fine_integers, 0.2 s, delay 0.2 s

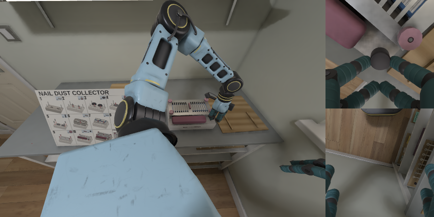R 410 -21 275, 0 0 -100, 0 100 0, 112, tips 19 -66 131, 19 66 131, -19 66 131, -19 -66 131. L 458 319 102, 5 -10 -99, 91 42 0, 21, tips 18 19 131, 19 -18 131, -19 -7 128, -19 7 128. Base. Head 72 49. Camera 78 76 577, 20 63 -75, 95 -30 0
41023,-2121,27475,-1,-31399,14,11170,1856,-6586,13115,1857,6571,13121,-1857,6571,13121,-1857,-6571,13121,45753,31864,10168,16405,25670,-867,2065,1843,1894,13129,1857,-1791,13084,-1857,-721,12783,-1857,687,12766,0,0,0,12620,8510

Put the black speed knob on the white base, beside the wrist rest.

41029,-2111,27470,-2,-31395,11,11170,1856,-6583,13116,1857,6567,13123,-1857,6567,13123,-1857,-6567,13123,45622,31844,9274,16388,25672,-840,565,1844,1209,12981,1857,-683,12677,-1857,-679,12797,-1857,732,12814,-9,8,1,12615,8510
